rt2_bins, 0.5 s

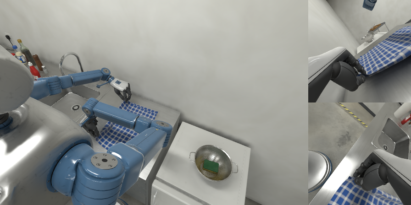R 423 193 125, 0 -37 -93, 0 93 -37, 0, tips 20 51 177, 34 68 177, 6 67 177, -14 61 79, -31 59 72. L 809 188 121, -1 -40 -92, 0 92 -40, 0, tips 23 -49 174, 34 -67 177, 5 -62 174, -15 -61 80, -31 -59 72. Camera -10 -437 1149, 63 29 -72, 45 -89 3

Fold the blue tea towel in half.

0 128 145 116 120 128 128 255 128 128 128 128 128 128 128 128 128 128 128 128 128 128 128 128 145 116 120 128 128 255 128 128 128 128 128 128 128 128 128 128 128 128 128 128 128
